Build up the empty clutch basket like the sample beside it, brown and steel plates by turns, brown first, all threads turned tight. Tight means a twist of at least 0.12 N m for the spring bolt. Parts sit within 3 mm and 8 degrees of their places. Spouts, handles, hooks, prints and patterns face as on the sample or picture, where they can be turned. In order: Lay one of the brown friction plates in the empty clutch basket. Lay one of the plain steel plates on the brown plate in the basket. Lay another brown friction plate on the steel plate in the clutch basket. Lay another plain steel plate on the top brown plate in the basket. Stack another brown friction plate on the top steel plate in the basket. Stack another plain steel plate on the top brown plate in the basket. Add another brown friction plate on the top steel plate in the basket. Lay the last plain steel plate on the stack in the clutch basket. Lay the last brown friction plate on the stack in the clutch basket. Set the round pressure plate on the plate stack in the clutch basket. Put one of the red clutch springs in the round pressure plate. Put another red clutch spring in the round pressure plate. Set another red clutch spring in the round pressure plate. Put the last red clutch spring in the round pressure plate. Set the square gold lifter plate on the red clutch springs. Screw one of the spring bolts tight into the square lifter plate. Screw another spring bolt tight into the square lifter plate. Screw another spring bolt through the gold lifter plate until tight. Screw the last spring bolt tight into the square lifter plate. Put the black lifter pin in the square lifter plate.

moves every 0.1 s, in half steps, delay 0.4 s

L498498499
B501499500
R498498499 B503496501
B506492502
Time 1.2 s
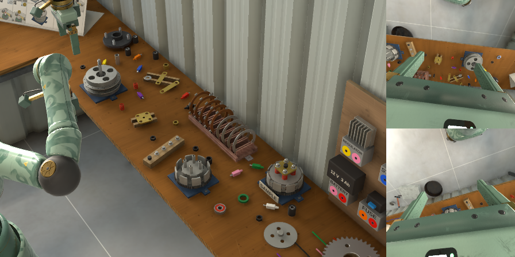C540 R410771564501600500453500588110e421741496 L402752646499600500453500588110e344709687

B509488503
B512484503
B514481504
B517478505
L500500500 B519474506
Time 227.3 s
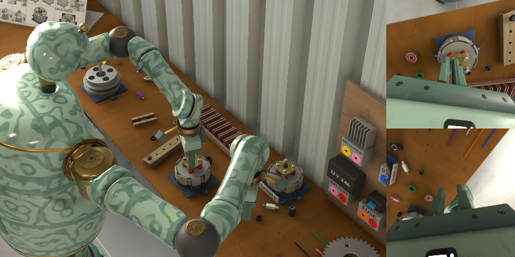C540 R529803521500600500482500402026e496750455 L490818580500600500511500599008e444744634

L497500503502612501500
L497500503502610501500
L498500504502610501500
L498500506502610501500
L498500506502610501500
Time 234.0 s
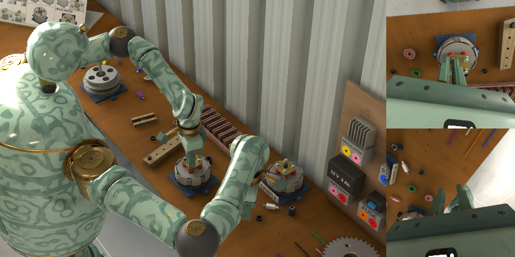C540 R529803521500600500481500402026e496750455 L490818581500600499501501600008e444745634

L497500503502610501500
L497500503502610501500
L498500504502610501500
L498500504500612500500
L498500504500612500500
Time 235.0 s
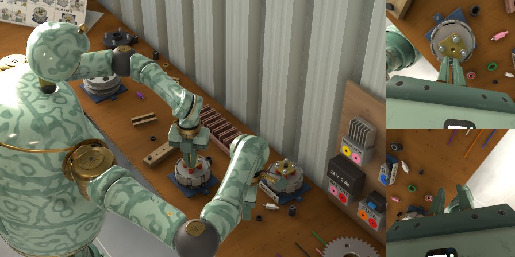C540 R529803521500600500482500402026e496750456 L490818580499600499592500460008e443763635

L500502504501610498500
L500502504502610501500
L500502504502608501500
L499502502501598498500
L499502502501584498500
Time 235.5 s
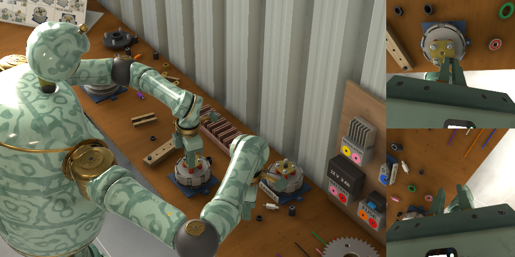C540 R529803521500600500482500402026e497750456 L490818580499600499512499401008e442771634

L499502502500558500500
L499502502500530500512
L499502502500512500500
hold
hold
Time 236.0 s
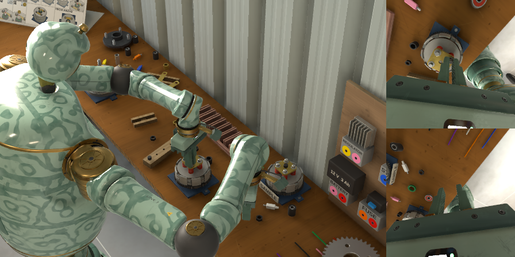C540 R529803521500600500482500402026e497750456 L490818581500600499428499430008e441777632

L500498500500492500500e499504497
L500498500500458500500e502494501
L498498499500422500500
L498498499500402500500
L498498499500392500500
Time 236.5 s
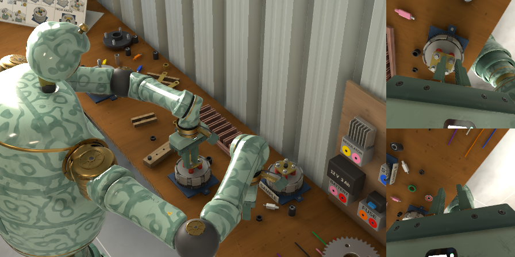C540 R529803521500600500482500402026e497750456 L490818581500600499426499433020e440778632

L500498500500390500500
L500500500500390500500e503476508
L498500499500390500500
L498498499500390500500
L499498502500388500500
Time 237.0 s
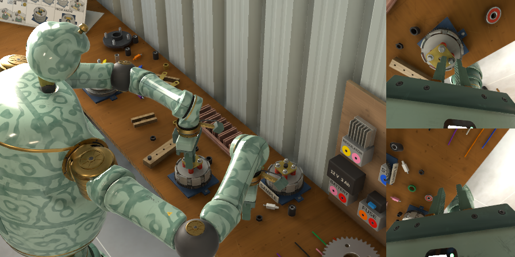C540 R529803521500600500482500402026e497750456 L490818581499600500496500400020e442770634

L499498502500388500500
L500498500500390500500
L500498500500390500500
L498498499500390500500
L498498499500390500500
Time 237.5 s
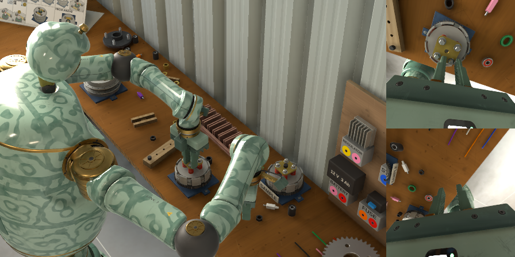C540 R529803521500600500482500402026e497750456 L490818581499600500584501446020e443762636

L498498499500390500500
L498500499500390500500e501474498
L498500499500390500500
L500498500498390499500
L500498500501388498500
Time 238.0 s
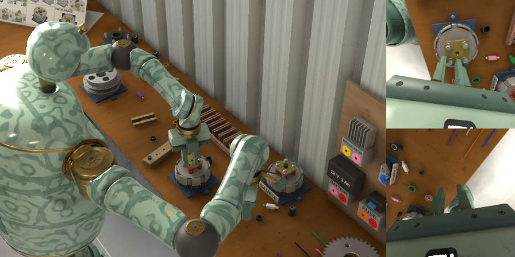C540 R529803521500600500482500402026e497750456 L490818581499600500584501554020e444753635

L498498499500390500500
L498498499500390500500
L498498499498390499500
L498498499498390499500
L500498500500392500500
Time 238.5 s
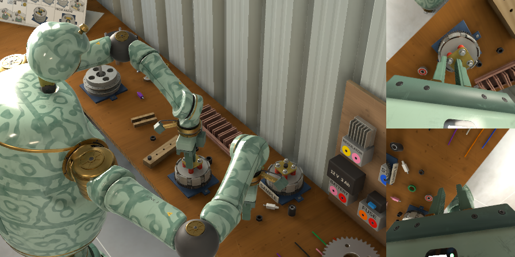C540 R529803521500600500482500402026e497751456 L490818581499600500506500600020e444744633

L500498500500404500500
L498500499500424500500
L498500499500456500500
L500498500
hold
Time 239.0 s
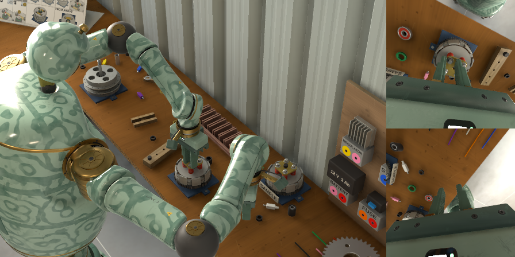C540 R529803521500600500482500402026e497751456 L490818581499600500418500557020e444735629

L498498499500500500480
hold
hold
hold
hold
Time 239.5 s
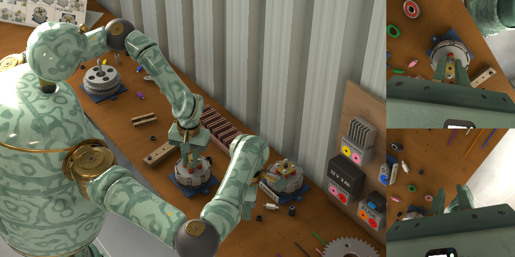C540 R529803521500600500482500402026e497751456 L490818581499600500405499532008e444733628

hold
L498500499500534500500
L498500499500568500500
L497500501500590500500
L497500501500604500500
L497500501500610500500
L497500501499612502500
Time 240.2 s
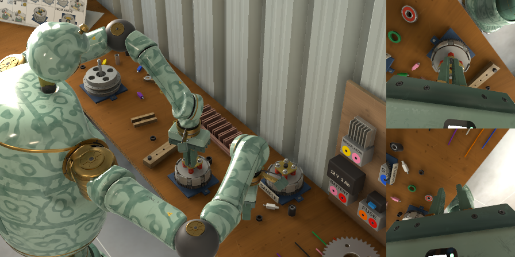C540 R529803521500600500482500402026e497751456 L490818581500600500421500561008e444735629

L497500501499612502500
L497500501500610500500
L497500503502610501500
L497500503502612501500
L497500503502612501500
